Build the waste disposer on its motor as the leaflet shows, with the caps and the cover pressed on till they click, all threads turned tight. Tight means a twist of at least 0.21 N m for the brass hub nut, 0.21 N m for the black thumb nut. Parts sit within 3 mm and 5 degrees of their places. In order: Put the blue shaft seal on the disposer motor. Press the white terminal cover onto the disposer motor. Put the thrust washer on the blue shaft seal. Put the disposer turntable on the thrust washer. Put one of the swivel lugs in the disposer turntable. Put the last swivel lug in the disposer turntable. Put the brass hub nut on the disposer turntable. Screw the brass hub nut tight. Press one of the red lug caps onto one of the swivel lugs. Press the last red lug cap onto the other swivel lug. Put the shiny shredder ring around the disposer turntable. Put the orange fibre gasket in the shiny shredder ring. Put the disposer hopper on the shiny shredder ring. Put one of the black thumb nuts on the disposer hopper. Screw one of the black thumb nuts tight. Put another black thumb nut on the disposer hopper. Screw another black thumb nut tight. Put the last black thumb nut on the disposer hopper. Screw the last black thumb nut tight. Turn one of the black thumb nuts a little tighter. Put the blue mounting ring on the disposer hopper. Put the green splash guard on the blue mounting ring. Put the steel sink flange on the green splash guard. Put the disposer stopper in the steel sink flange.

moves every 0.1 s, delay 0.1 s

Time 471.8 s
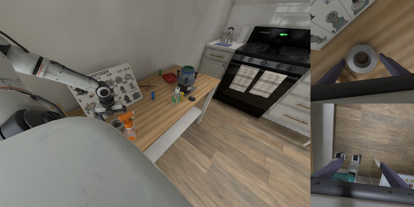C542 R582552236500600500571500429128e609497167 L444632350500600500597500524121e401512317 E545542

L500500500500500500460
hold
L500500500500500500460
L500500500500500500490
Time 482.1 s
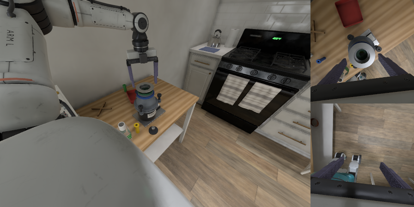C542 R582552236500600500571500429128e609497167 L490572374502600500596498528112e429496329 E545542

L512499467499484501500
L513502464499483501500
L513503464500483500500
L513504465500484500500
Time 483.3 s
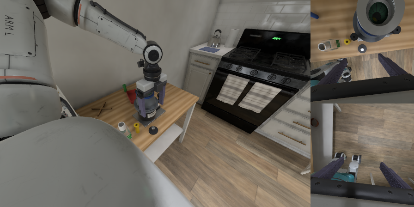C542 R582552236500600500571500429128e609497167 L501592343499600500571500570112e438488328 E545542

L500506500
hold
L500500500
hold
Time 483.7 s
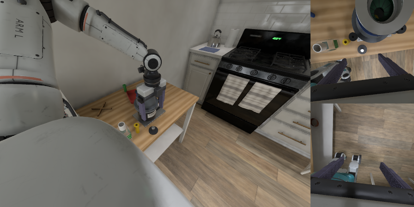C542 R582552236500600500571500429128e609497167 L501597344500600500571500570112e439489329 E545542

L500504500500500500460
L500510500500500500460
L500521500500500500460e504512510
L500533500e508518514
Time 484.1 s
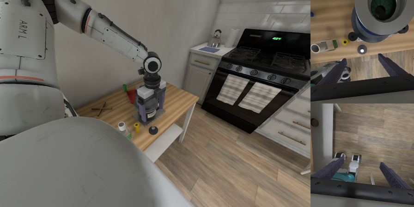C542 R582552236500600500571500429128e609497167 L501600344500600500571500570112e440490330 E545542

L501540500500499499460
L501541500500499500460
L500535500500500500470
L500525500
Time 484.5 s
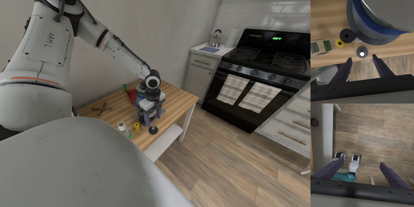C542 R582552236500600500571500429128e609497167 L501617343499600500571501571072e446497336 E545542

L500514500
L500505500
hold
hold
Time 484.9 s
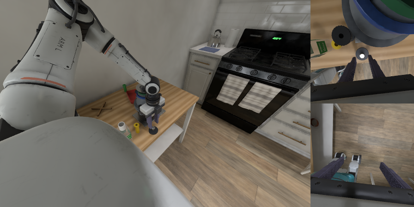C542 R582552236500600500571500429128e609497167 L501622343500600500571500571042e450501338 E545542

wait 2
L500504500
L500508500
L500513500
L500518500
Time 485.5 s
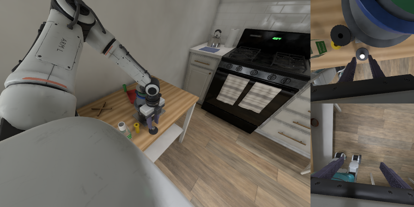C542 R582552236500600500571500429128e609497167 L501624343500600500571500571042e451501339 E545542

L500518500
L500515501
L500510500
L500505500
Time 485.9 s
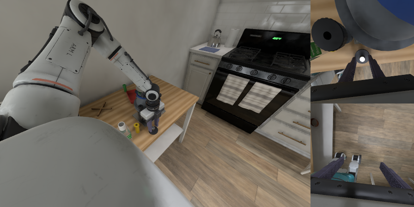C542 R582552236500600500571500429128e609497167 L501631343500600500571500571042e455505341 E545542

hold
L500500500
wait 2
L500500500500500500460
L500500500500500500460
L500500500500500500460
hold
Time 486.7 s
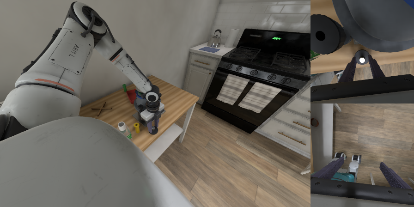C542 R582552236500600500571500429128e609497167 L501633344500600500571500571042e455506341 E545542

L500500500500500500478
hold
L500498500
L500494500
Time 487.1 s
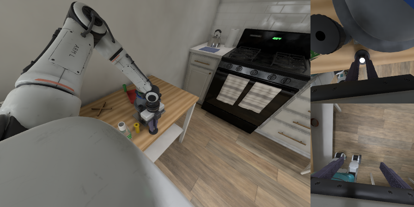C542 R582552236500600500571500429128e609497167 L501633344500600500571500571020e455506341 E545542

L500484500
L500471500
L500461500
L500454499
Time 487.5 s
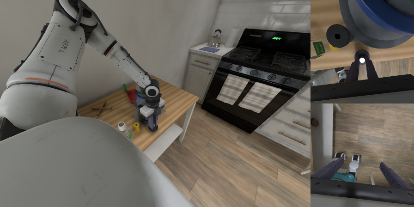C542 R582552236500600500571500429128e609497167 L501623344500600500571500571020e451502339 E545542

L500450500
L500450500
L500450500
L500450500
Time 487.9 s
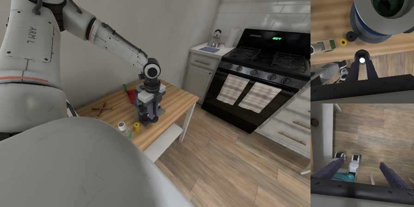C542 R582552236500600500571500429128e609497167 L501601344500600500571500571020e440494333 E545542

L500450500
L500450500
L499451502
L498455505
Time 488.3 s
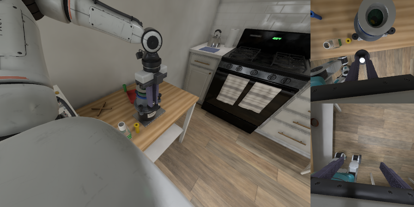C542 R582552236500600500571500429128e609497167 L501579343500600500571500570020e432488326 E545542

L495464515
L490477528
L486488539
L483494545
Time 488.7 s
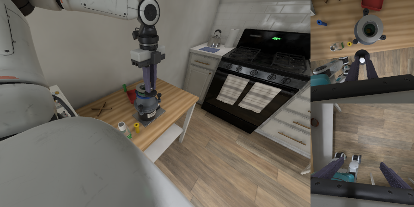C542 R582552236500600500571500429128e609497167 L498565352500600499571500570020e429487323 E545542

L483497546
L484500543
L488506534
L493513521
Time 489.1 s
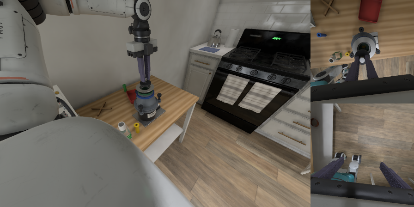C542 R582552236500600500571500429128e609497167 L491564371500600499571500571020e430491327 E545542

L497515510
L499512503
L500507500501500500500
hold
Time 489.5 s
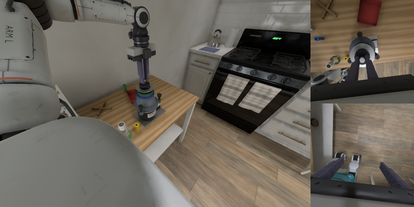C542 R582552236500600500571500429128e609497167 L489570375500600500571500571020e431493329 E545542

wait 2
L500500500
L500501500
L500502500
L500502500
L500503500
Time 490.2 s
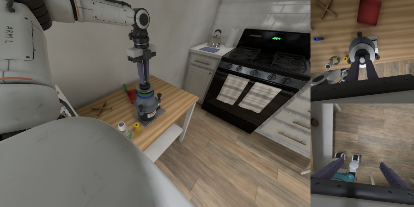C542 R582552236500600500571500429128e609497167 L489570375500600500571500571020e431494329 E545542

L500504500
L500505500
L500505500
L500504500
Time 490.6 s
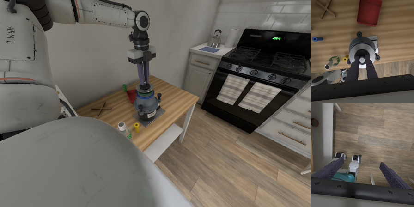C542 R582552236500600500571500429128e609497167 L489572376500600500571500571020e431494329 E545542

L500503500
hold
hold
hold
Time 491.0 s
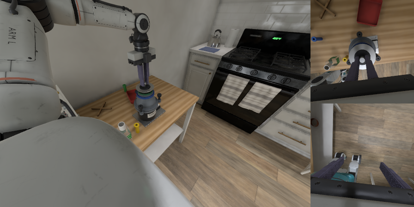C542 R582552236500600500571500429128e609497167 L489574376500600500571500571020e431495330 E545542

L500501500
L500503500
L500506500
L500507500
L500506500
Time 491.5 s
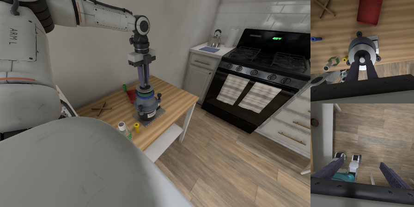C542 R582552236500600500571500429128e609497167 L489575376500600500571500571020e431495330 E545542

L500503500
hold
hold
L500502500500500500511
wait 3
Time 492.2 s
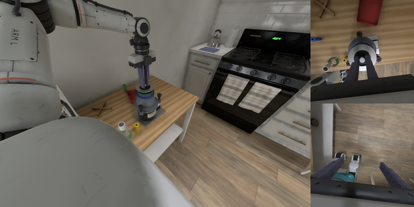C542 R582552236500600500571500429128e609497167 L489576376500600500571500571020e431495330 E545542

hold
hold
L500497500
L500493500
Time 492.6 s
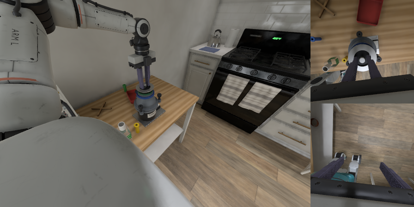C542 R582552236500600500571500429128e609497167 L489577376500600500571500571031e431496330 E545542

L500484499
L499473497
L493470490
L485473479
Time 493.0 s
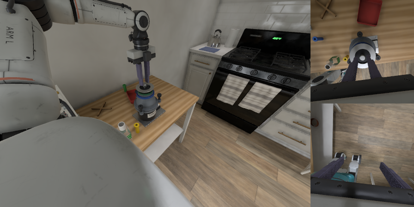C542 R582552236500600500571500429128e609497167 L489570375500600501571500571031e430493329 E545542

L478479469
L474483462
L473486459e463510479
L472487459e466512478
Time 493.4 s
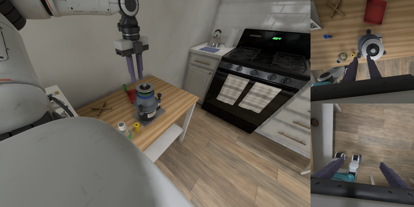C542 R582552236500600500571500429128e609497167 L481560362501600501571499571031e417494321 E545542

L472487459
L472487459
L476489465e478506477
L483493475e487493475
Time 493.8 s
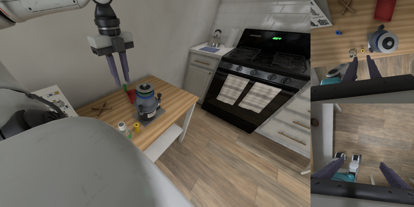C542 R582552236500600500571500429128e609497167 L468553345501600501571498570031e402501311 E545542

L490496484e494490481
Le498495492
L499500499
hold
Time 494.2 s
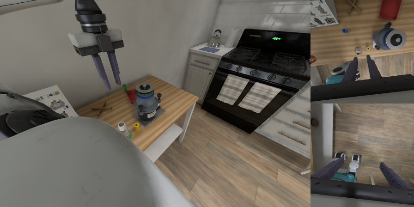C542 R582552236500600500571500429128e609497167 L463551337500600501571499570031e398499303 E545542

hold
hold
hold
hold
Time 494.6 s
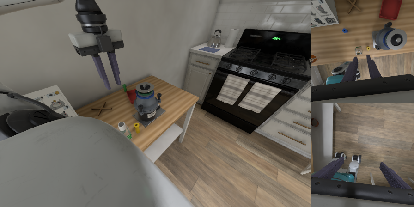C542 R582552236500600500571500429128e609497167 L463552337500600500571500570031e398499303 E545542

hold
hold
hold
hold
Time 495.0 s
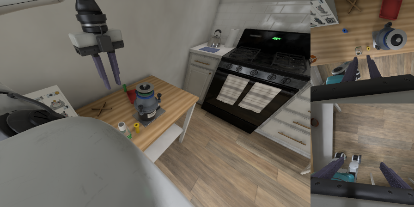C542 R582552236500600500571500429128e609497167 L463552337500600500571500571031e398499303 E545542

done
